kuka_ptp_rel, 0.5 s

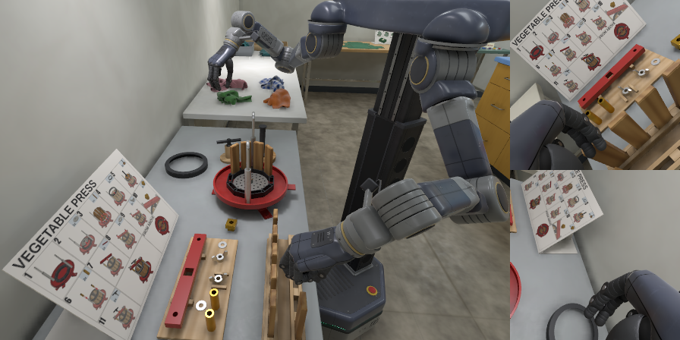R joints 94 69 -62 112 82 -86 -4, 397 -379 361, 0 0 -100, 97 26 0, 27, tips 15 26 125, 24 68 126, 6 68 125, -10 41 66, -21 39 60. L joints 67 48 -57 81 68 -81 -45, 511 349 205, 0 0 -100, -76 65 0, 23, tips 15 -28 125, 23 -66 126, 6 -65 125, -10 -40 66, -22 -39 60. Torso joints 638. Base. Camera 755 598 666, -38 -74 -55, -89 45 1

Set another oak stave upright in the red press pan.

R: GRIP(27.4)
L: PTP_REL {A1 0.38, A2 -2.61, A3 -0.11, A4 -2.13, A5 -5.12, A6 5.12, A7 3.64}
L: GRIP(23.0)
